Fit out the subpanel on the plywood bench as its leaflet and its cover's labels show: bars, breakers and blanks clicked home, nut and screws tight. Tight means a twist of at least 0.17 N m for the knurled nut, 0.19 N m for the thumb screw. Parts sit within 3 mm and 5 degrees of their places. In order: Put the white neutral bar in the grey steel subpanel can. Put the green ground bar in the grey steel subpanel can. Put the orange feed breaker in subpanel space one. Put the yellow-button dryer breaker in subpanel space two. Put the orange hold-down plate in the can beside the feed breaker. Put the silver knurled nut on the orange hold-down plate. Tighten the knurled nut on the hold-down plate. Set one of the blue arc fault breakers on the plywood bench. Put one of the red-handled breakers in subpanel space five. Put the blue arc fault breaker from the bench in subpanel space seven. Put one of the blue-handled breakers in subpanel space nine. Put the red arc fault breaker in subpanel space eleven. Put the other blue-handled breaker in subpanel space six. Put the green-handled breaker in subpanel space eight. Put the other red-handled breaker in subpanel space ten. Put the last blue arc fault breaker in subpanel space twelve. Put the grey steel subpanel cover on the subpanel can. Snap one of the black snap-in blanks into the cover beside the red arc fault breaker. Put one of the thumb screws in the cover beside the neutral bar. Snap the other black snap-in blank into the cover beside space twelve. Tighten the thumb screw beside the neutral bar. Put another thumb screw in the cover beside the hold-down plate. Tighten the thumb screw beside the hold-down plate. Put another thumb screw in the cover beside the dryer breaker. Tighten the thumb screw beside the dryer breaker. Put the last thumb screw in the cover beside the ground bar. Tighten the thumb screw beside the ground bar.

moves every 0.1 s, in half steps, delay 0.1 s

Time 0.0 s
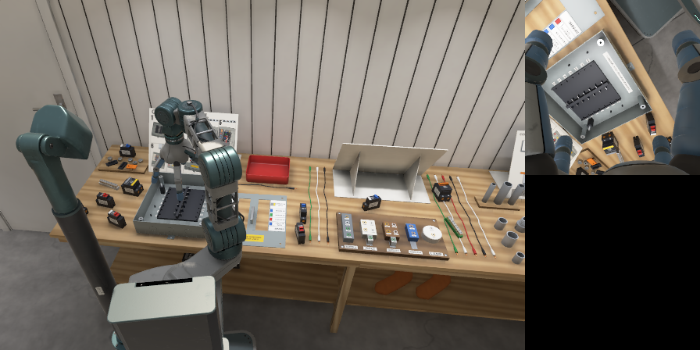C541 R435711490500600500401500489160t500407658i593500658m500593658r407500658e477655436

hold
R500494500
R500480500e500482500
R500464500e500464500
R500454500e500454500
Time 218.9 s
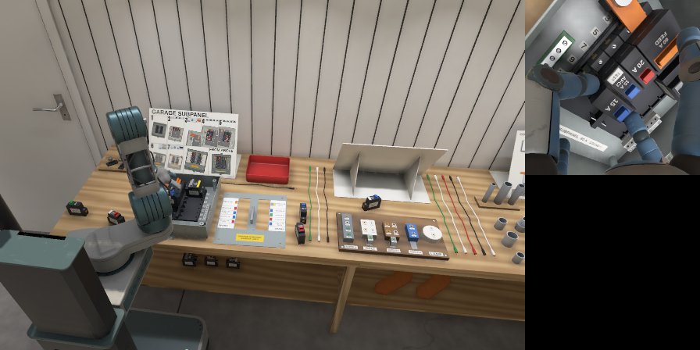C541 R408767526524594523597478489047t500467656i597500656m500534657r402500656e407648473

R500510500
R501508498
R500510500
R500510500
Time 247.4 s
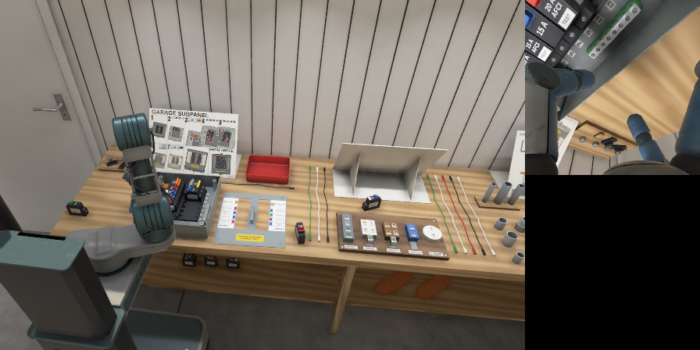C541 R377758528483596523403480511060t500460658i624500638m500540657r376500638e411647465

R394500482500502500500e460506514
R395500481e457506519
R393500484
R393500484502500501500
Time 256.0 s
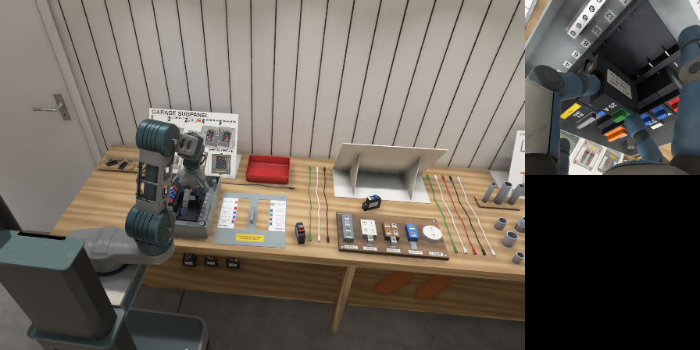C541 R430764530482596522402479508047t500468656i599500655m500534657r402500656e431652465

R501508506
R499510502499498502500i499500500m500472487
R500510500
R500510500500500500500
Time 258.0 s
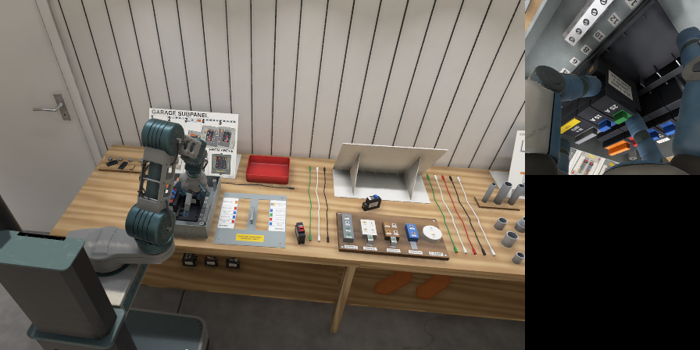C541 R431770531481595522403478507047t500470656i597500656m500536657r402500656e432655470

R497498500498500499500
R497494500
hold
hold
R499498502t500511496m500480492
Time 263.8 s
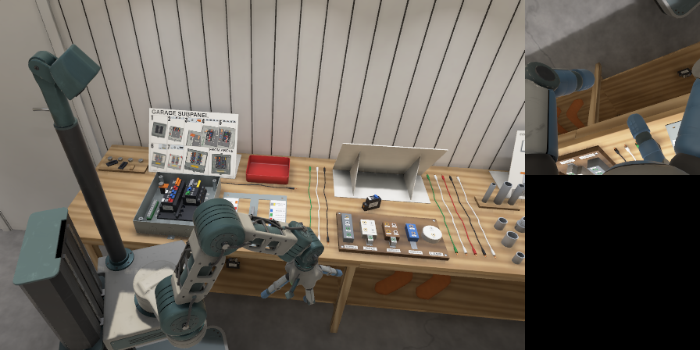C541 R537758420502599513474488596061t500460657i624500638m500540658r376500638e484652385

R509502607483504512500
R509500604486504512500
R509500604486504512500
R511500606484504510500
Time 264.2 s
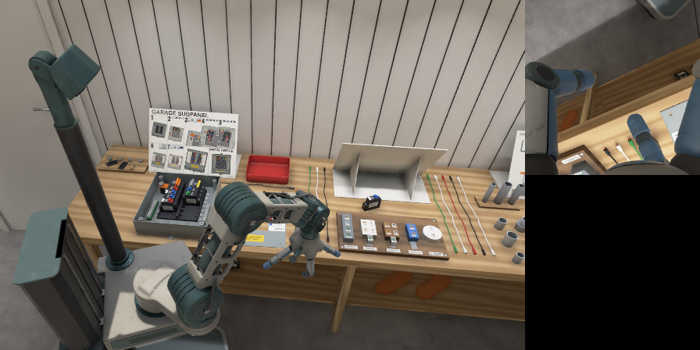C541 R539758442493600502478497598061t500460657i624500638m500540658r376500638e495657404

R511500606484504510500
R509500604484504510500e542546598
R509502604484504510500
R509502604484504510500
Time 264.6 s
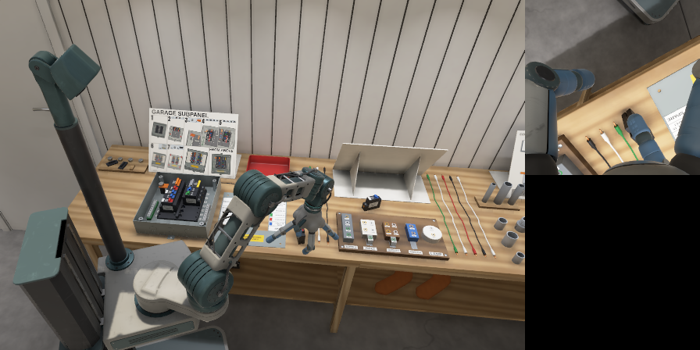C541 R541758465485598490482507598061t500460657i624500638m500540658r376500638e504666425

R511502606484504510500
R510504603484504510500
R508514583487504507500
R504524559491504505500
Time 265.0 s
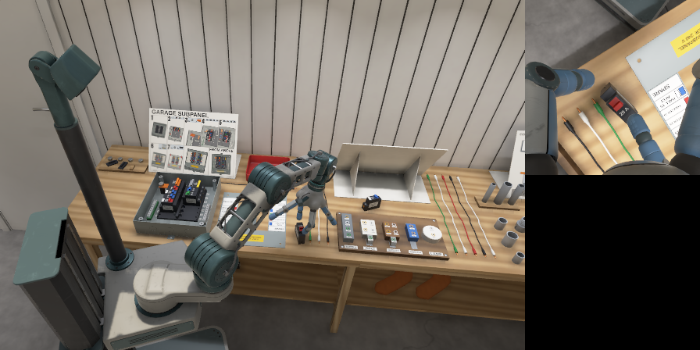C541 R543759485477595479484518597061t500460657i624500638m500540658r376500638e511678448

R502518530
hold
hold
R501500498
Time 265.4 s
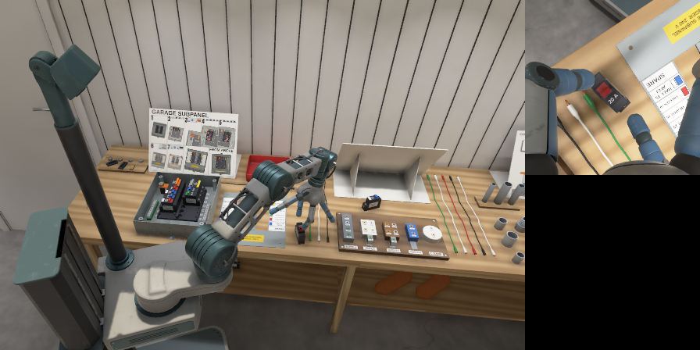C541 R543761489475594477485519597061t500460657i624500638m500540658r376500638e512682453

R502504501
R500520500500502500500
R500536500501504498500
R500540500
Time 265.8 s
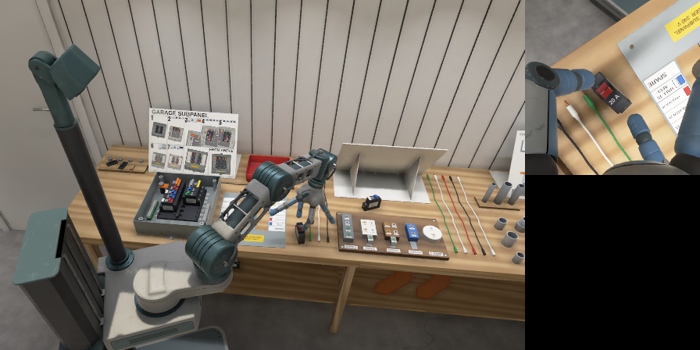C541 R543766489475594478486519597061t500460657i624500638m500540658r376500638e512683453

R500534500
R500530500500500500500
R500526500
R500516500
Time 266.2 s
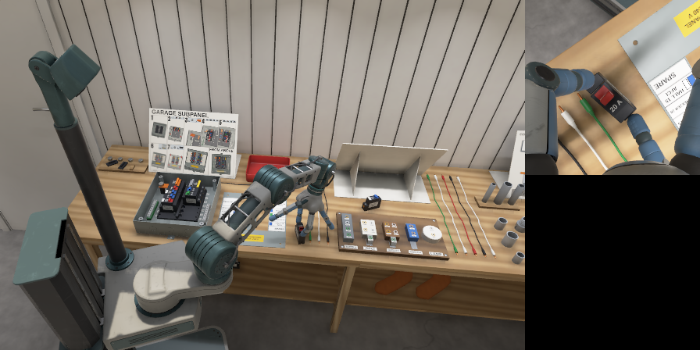C541 R543772489475594478487519597061t500460657i624500638m500540658r376500638e513686454

hold
hold
Rt500505500m500493500
Rt500511500m500489500
Rt500503500m500498499
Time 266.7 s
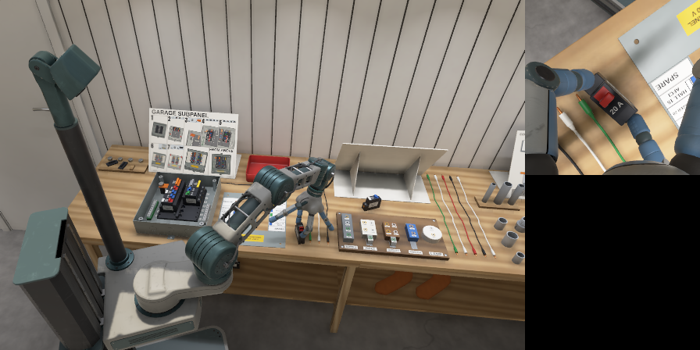C541 R543773489476594478486519597057t500462657i624500638m500538658r376500638e513687454

Rt500504498i498500501m500489496r502500501
Rt500509495i495500504m500479491r505500504
Rt500514494i493500506m500474489r507500506
Ri493500505m500479491r507500505
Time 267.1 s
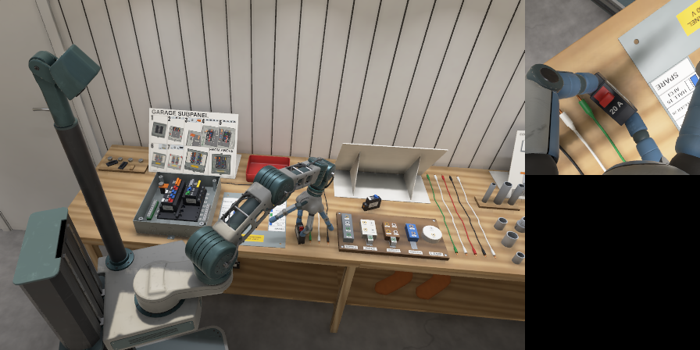C541 R543773489476594478486519597048t500465656i621500641m500532656r379500641e513687454

Rt500516495i493500505m500478491r507500505
Rt500516494i493500505r507500505
Ri493500505r507500505
Ri493500505r507500505
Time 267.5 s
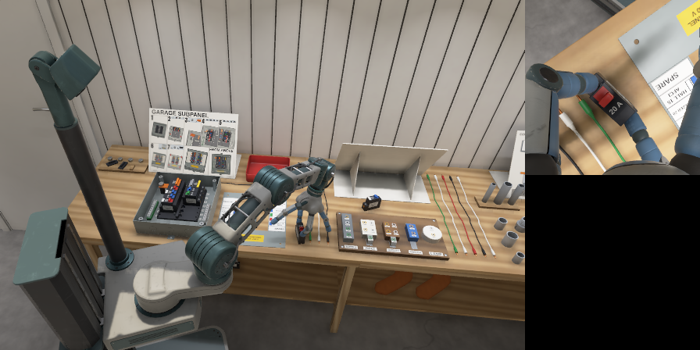C541 R543773489476594478486519597047t500465656i613500647m500532656r387500647e513687454

Ri493500504r507500504
Ri493500504r507500504
R500494500i492500504r508500504
R500486500
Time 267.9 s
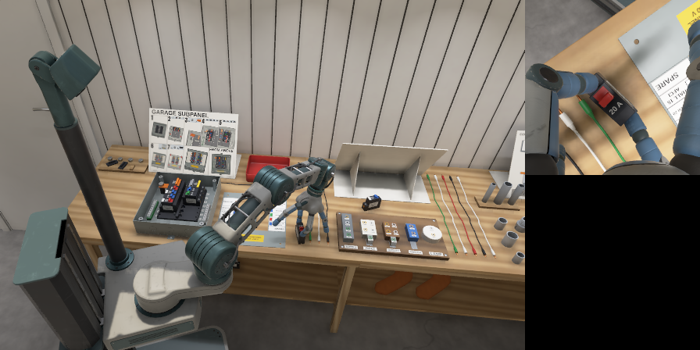C541 R543773489476594478487519597047t500465656i604500652m500532656r396500652e513687454

R500476500i494500503r506500503
R498466499
R500450500
R500442500
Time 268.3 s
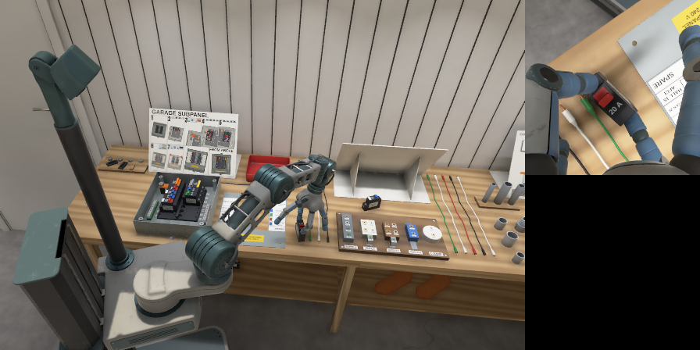C541 R543767489476595478487519597047t500465656i598500655m500532656r402500655e512683453

R500460500
hold
hold
hold
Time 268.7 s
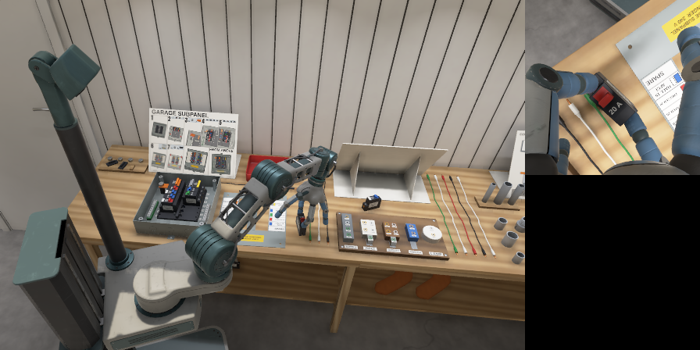C541 R543760489476595478487519597047t500465656i598500655m500532656r402500655e512680453

R492462501500504500500
R478430505500510497500
R444442512501526493500
R412476517502542491500
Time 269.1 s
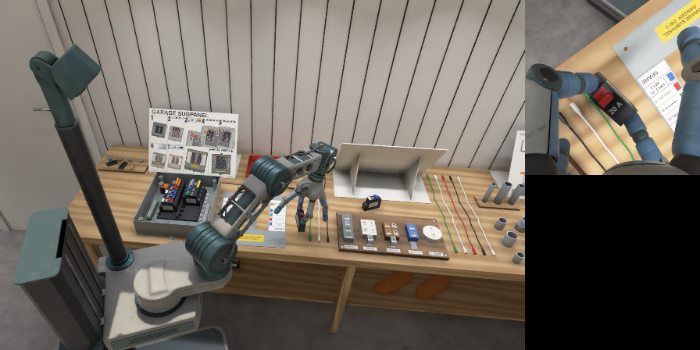C541 R540752490476595480493519598047t500465656i598500656m500532656r402500655e506671452

R397494520502550491500
R393498522502552491500
R393498522502552494500
R391498521501552496500
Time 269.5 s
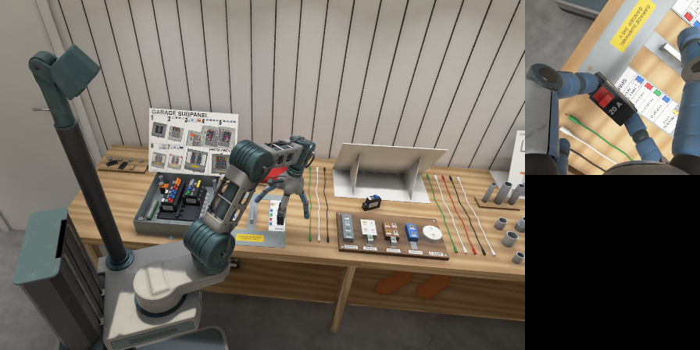C541 R518751495478597490530517594047t500465656i598500656m500532656r402500655e491657449

R393498522502552497500
R392498524504552498500
R393498522503552500500
R393498522503552500500
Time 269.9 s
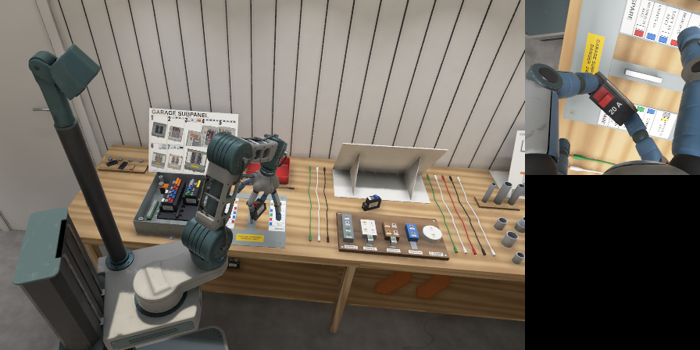C541 R495751500479598500564513576047t500465656i598500656m500532656r402500655e478650446

R392498524503552502500
R391498521505552504500e449484480
R393498522505552504500e452488480
R393498522503552505500
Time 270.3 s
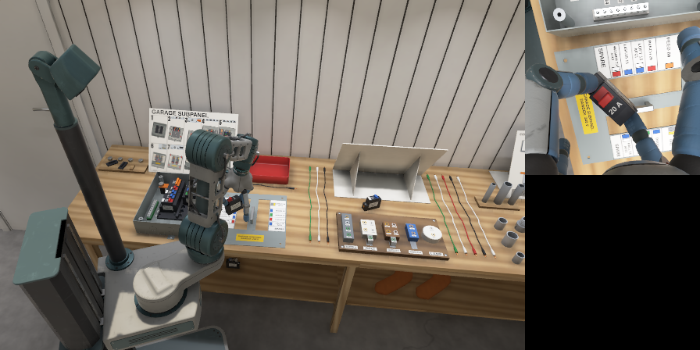C541 R472751505481597511588512546047t500465656i598500656m500532656r402500655e466646442

R393498522504552508500
R393498522505552509500
R396500525505552509500
R401500531504548508500
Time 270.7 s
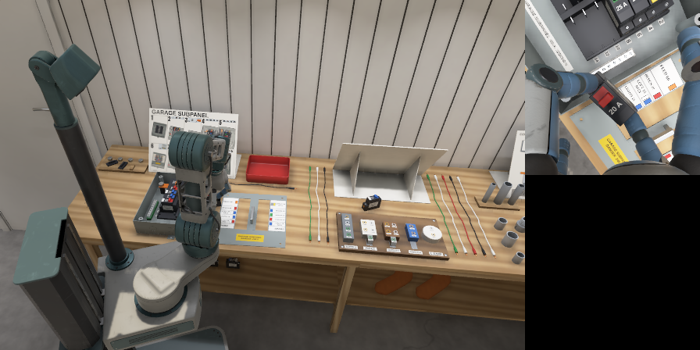C541 R449751510482596522598516509047t500465656i598500656m500532656r402500655e455645439

R414500544502530507500
R431506555
R455524546
R472542532
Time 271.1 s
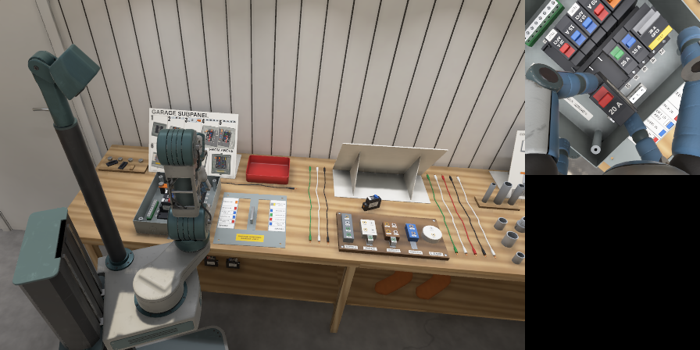C541 R432752520483595526598520492047t500465656i598500656m500532656r402500655e448645449

R489554514
R498558503
R501538498
R502514497
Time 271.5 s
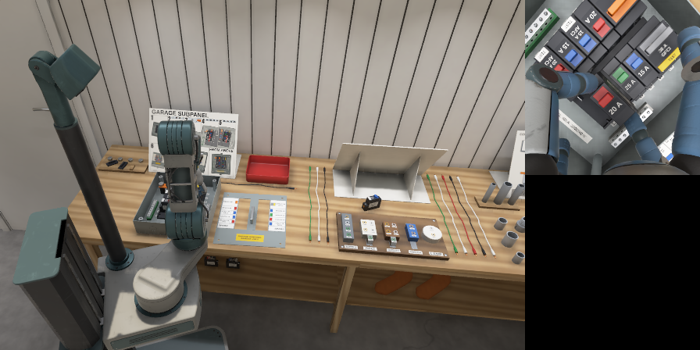C541 R429763523483595526598520492047t500465656i598500656m500532656r402500655e446648459

hold
hold
hold
R500502503
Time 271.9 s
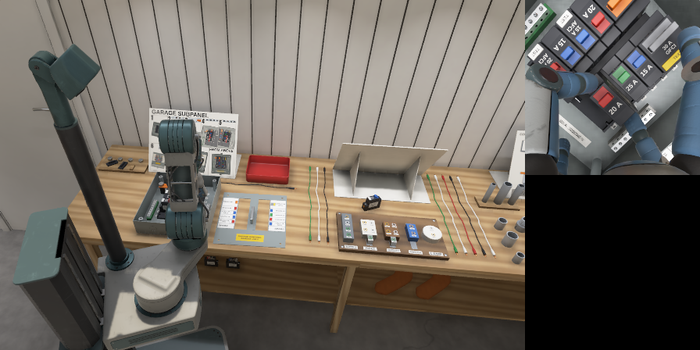C541 R429764523483595526598520492047t500465656i598500656m500532656r402500655e446648459

R501506506
R501508506
R502510504
R502510501
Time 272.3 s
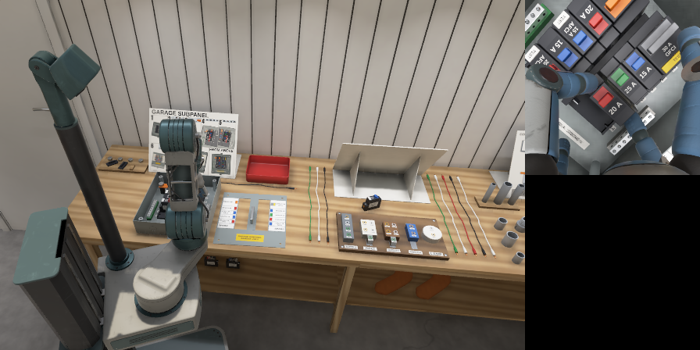C541 R430766524482595526598520492047t500465656i598500656m500532656r402500655e446648462

R501510498
R501510498
R500510500
R500510500t500517494m500479492
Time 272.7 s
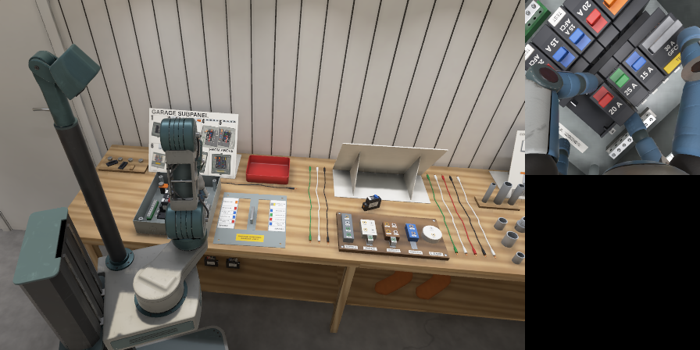C541 R430768524482595526598520492047t500465656i598500656m500532656r402500655e446649464

R500510500
R500510500
R500510500
R501512498
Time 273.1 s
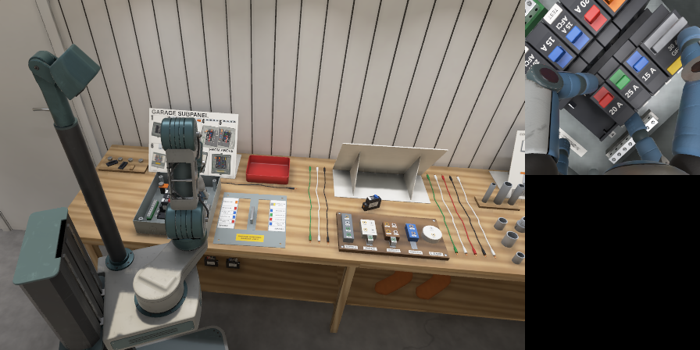C541 R430770524482595526598520492047t500465656i598500656m500532656r402500655e446650466

R501516498
R501520498
R501524498
R501528498t500516494m500478491
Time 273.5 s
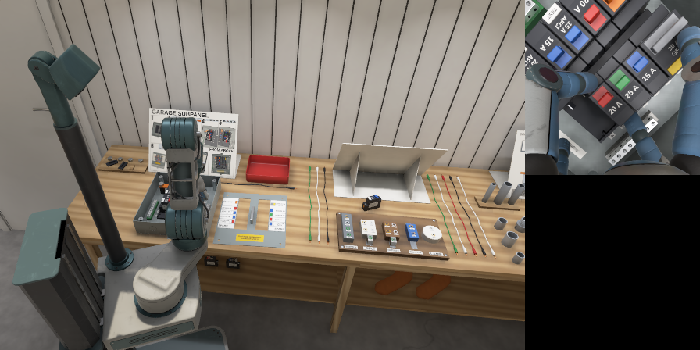C541 R430771524482595527598521493047t500465656i598500656m500531655r402500655e446650466

R500500503500500500500
R499500502497500498500
hold
hold
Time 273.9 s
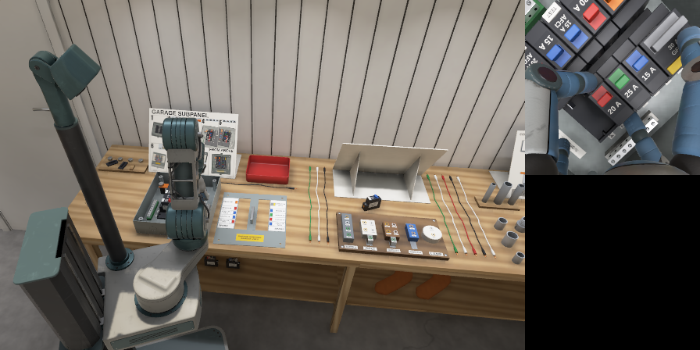C541 R430770524482595526598521493047t500464656i598500656m500530655r402500655e446650466

R500502500500500500500
hold
hold
R498498499498500499500
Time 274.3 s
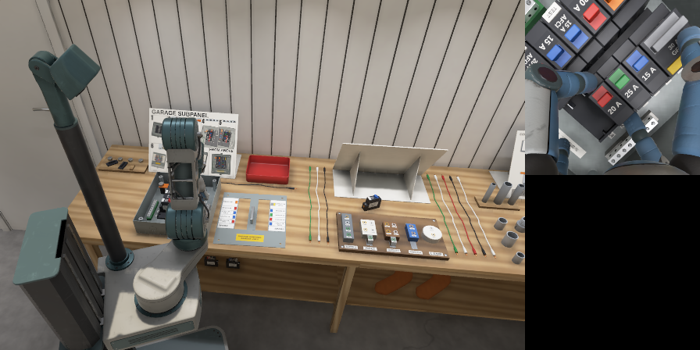C541 R430770524482595527597521493047t500464656i598500656m500530655r402500655e447650466

R498494499
hold
hold
Rt500513496m500480492
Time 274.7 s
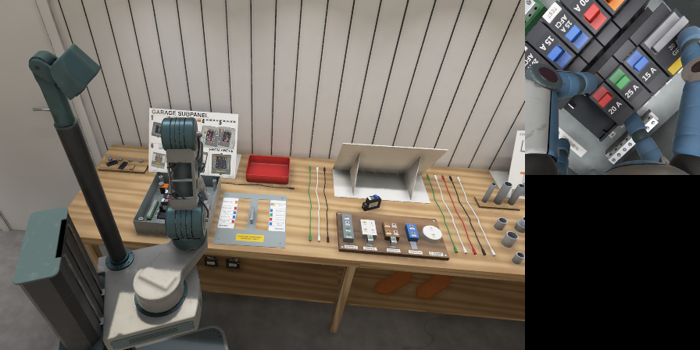C541 R430770524482595526598520492047t500465656i598500656m500531656r402500655e446650466

R500498500t500506498m500492497
Rt500499500m500501500
R500492500t500497500m500503500
R500468500m500502500
R498444499t500499500
R500432497i506500497m500503500r494500497
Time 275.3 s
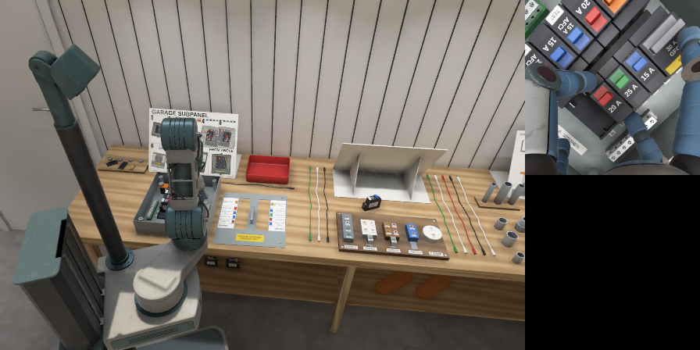C541 R430766524482595526598521493053t500462656i598500656m500534656r402500655e446648460

R501436498t500500501i514500492m500504501r486500492
R502460501t500499501i515500491m500504501r485500491
Ri514500491m500503501r482500488
Rt500499500i511500492r486500490
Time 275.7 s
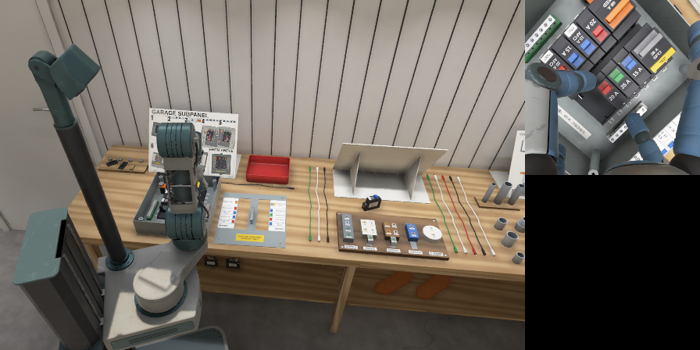C541 R430755524482595526598521492057t500462657i610500648m500537657r390500648e447646453

Rt500499500i508500494r490500492
Ri507500495m500501500r494500495 B499500499
B490500493
Ri504500497 B476500483
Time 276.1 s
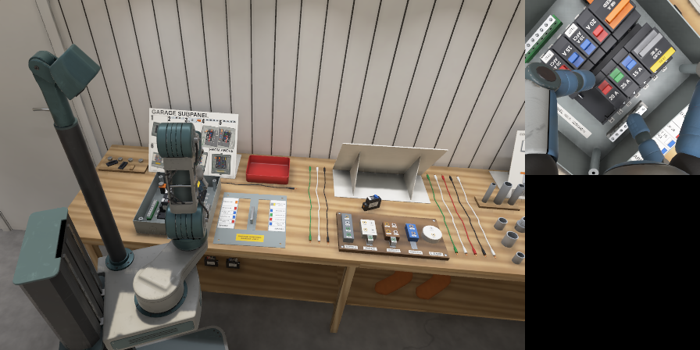C541 R430755524482595526598521492059t500461657i621500641m500539657r377500639e446646453

B462501473
R497498498 B456501468
R501498498i501500499 B460501471
B472501479
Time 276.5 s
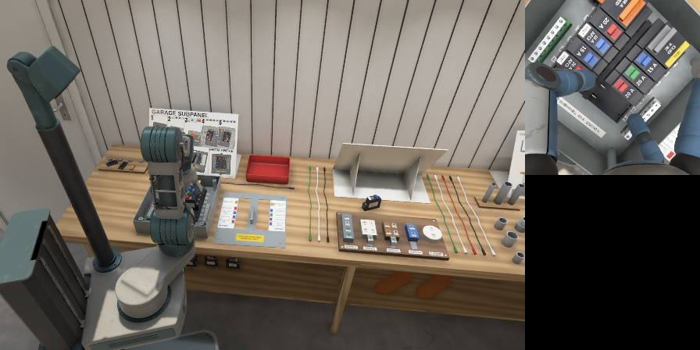C541 R423755518484595527597520485059t500461657i623500639m500539657r376500638e433646445

B488500489
R502502501 B505500489
B518500476
R506500499 B525499461
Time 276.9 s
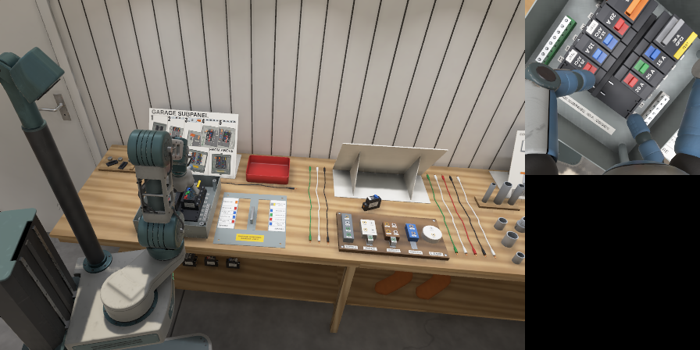C541 R426755516486595528596520480059t500461657i624500638m500539657r376500638e436646443

B525499460
B517500474
B509500493
R492500501 B510500502
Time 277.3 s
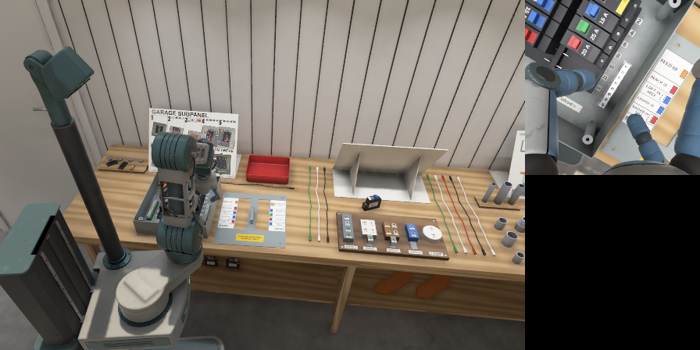C541 R448755513488595529593521470059t500461657i624500638m500539657r376500638e448646440

B519500505
B530500505
R504502501 B540500506
R502500501 B548501508
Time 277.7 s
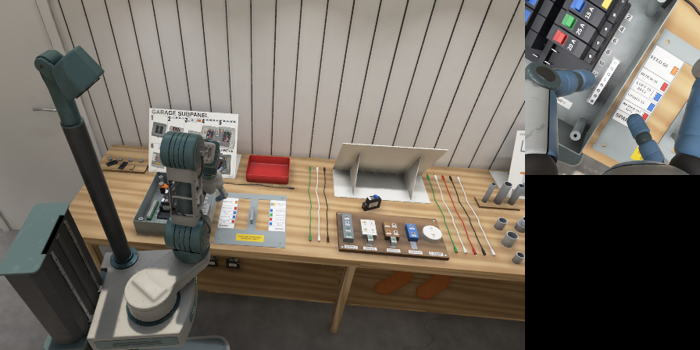C541 R456755515488595529594520472059t500461657i624500638m500539657r376500638e460646442

B555501510
B561501509
B564501508
B566501509
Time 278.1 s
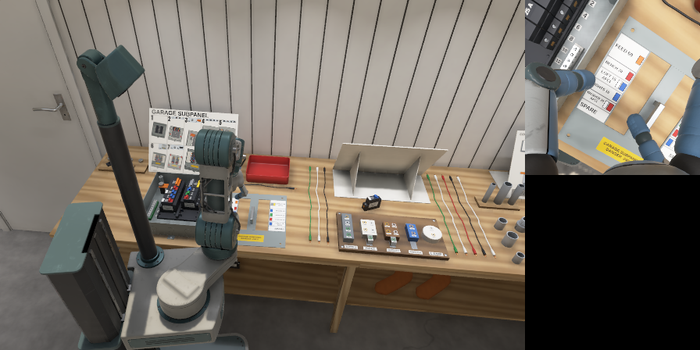C541 R477755518487595529595520475059t500461657i624500638m500539657r376500638e484646446

B566501510
B563501510
B559501509
B554500507
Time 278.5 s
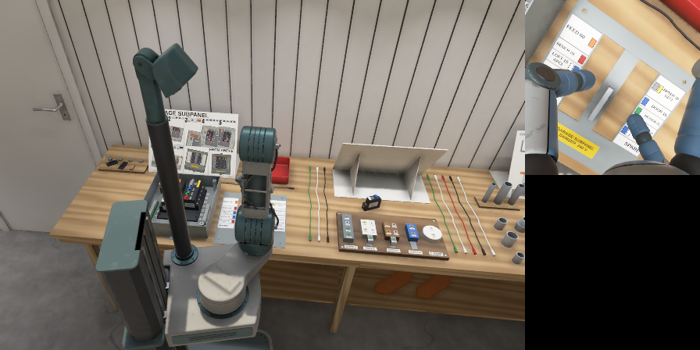C541 R502755523486595528595521478059t500461657i624500638m500539657r376500638e510646451

B547500506
B538500506
B528500505
B518500503
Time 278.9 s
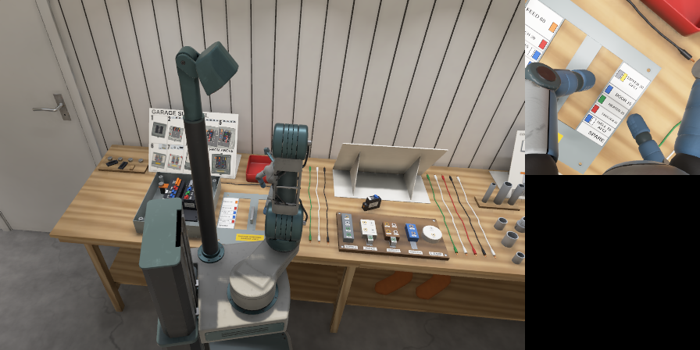C541 R518755526485595528596521479059t500461657i624500638m500539657r376500638e527646454

hold
hold
hold
hold
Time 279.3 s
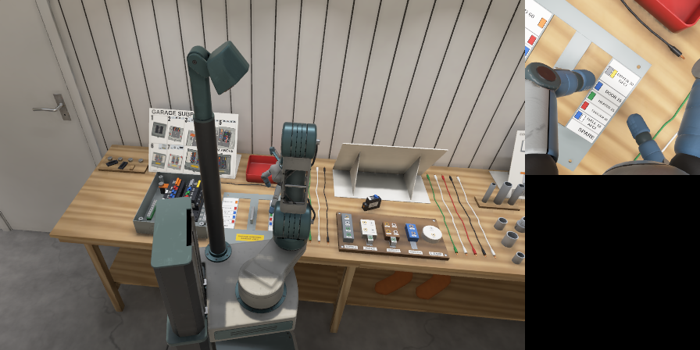C541 R521755527486595528596521480059t500461657i624500638m500539657r376500638e528646454

hold
R543500491495494493500t500499500m500501500
R589502481490488487500
R613504477488484483500
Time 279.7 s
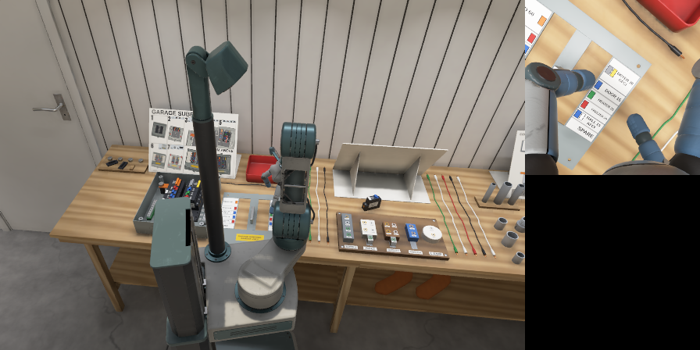C541 R527755526488596525597517482060t500460657i624500638m500540657r376500638e531646454

R610504478488484483500
R606502479487484484500
R607504478486484486500
R607504478485484483500
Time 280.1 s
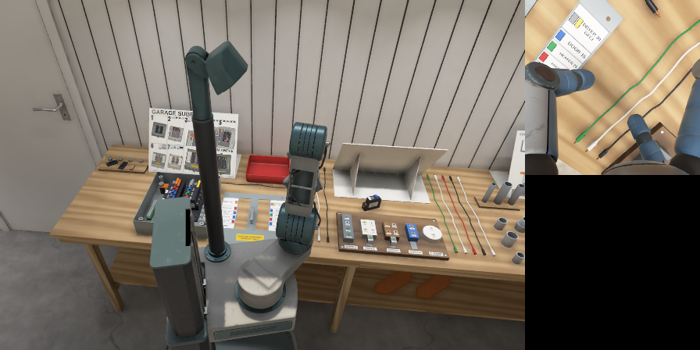C541 R550756521497599515600504494061t500460657i624500638m500540657r376500638e539648456

R607504478485486483500
R606504479486486486500
R609504479486484486500
R609504479484484485500
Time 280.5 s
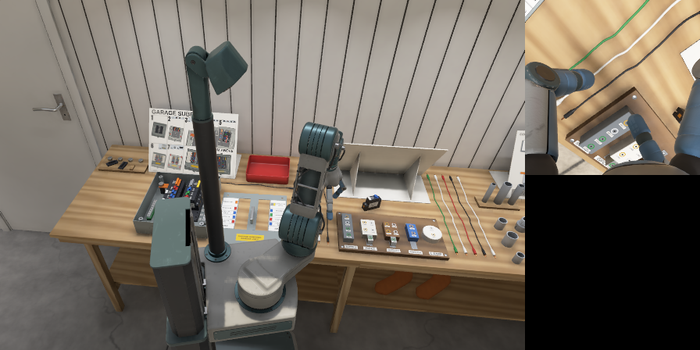C541 R574757516506600505600494505061t500460657i624500638m500540657r376500638e547651459

R607504478484484485500
R606504479486486486500
R606504479486486486500
R606504479483484486500
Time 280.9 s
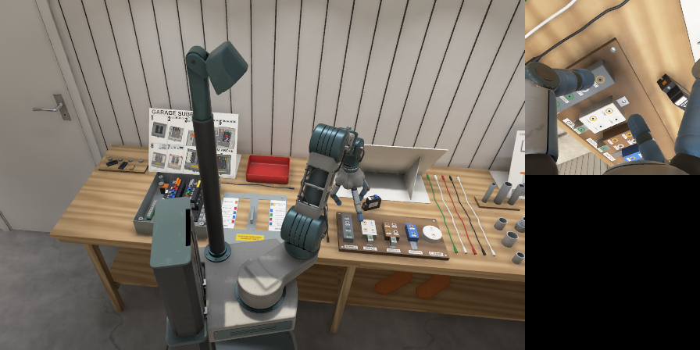C541 R597757511515599495597486518061t500460657i624500638m500540657r376500638e555656464

R602504487483484486500
R585502512486488489500
R563502540491492493500
R537502576
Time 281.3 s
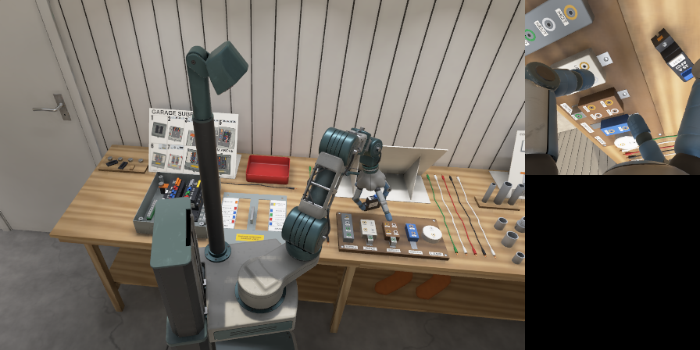C541 R617758510522596485594483530061t500460657i624500638m500540657r376500638e563665473

R518502599
R506514592
R502524571
R503518538501500496500
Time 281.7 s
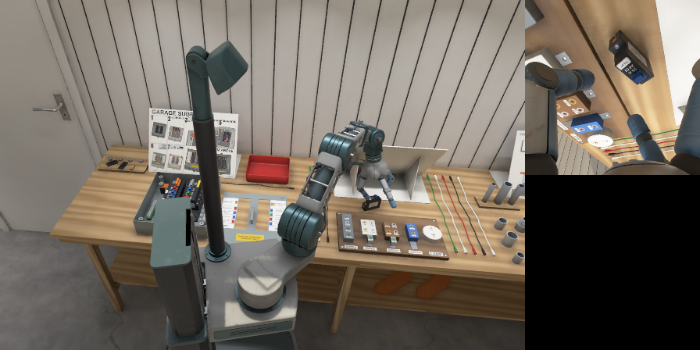C541 R621760528523596484593483531061t500460657i624500638m500540657r376500638e563682488

hold
hold
hold
R503520502
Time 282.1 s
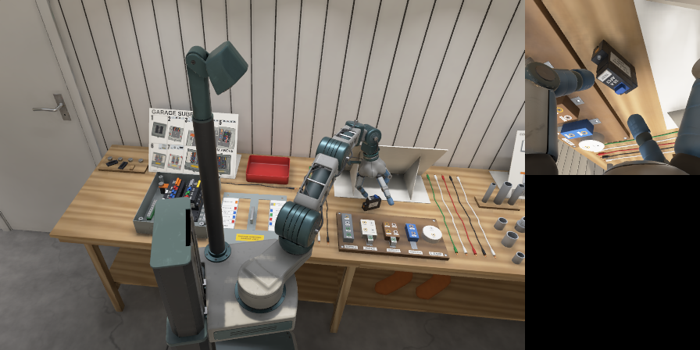C541 R622761531525596485593481531061t500460657i624500638m500540657r376500638e562684490

R506538502
R503540502
R500532503500500500500
R499528502
